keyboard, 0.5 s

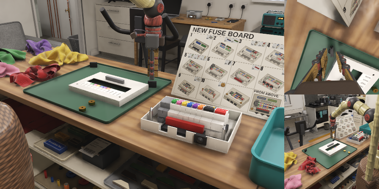R 43 413 1116, 0 100 -1, -14 -1 -99, 28. Base. Camera 480, 0 42 91, 100 0 0

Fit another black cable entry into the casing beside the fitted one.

> d1 f18 e1 x28
